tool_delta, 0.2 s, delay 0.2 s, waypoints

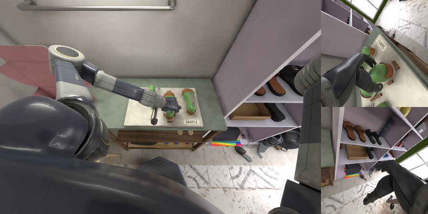R 505 320 -16, 0 100 10, 72 -7 69, 96, tips 15 -12 123, 21 106 124, 4 106 125, -13 107 122, -28 104 102. L 58 572 340, 0 94 34, -100 0 1, 62, tips 15 -8 124, 24 -85 126, 7 -85 126, -10 -41 64, -22 -39 58. Base. Head 23 57. Camera 648, 0 84 54, 100 0 0

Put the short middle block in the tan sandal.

R499500500500500500500 L473527440496494489506t500503500i500497500m500497500r500500501l501500501 B500500500 E500500
